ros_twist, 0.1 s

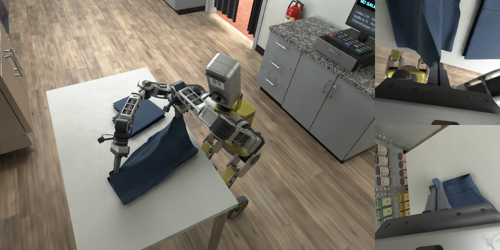R 639 -56 922, 50 43 -76, 0 -87 -49, 3. L 244 -129 1002, -10 -19 -98, 0 -98 19, 2. Base. Camera 814 678 1937, -43 -55 -72, -80 59 3

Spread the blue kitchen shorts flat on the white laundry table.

right_twist: {linear: {x: 0.006, y: -0.041, z: -0.046}, angular: {x: 0.03, y: 0.05, z: 0.04}}
right_gripper: {position: 0.000}
left_twist: {linear: {x: 0.002, y: -0.080, z: -0.077}, angular: {x: -0.13, y: -0.06, z: -0.01}}
left_gripper: {position: 0.000}
cmd_vel: {linear: {x: 0.000, y: 0.000}, angular: {z: 0.00}}
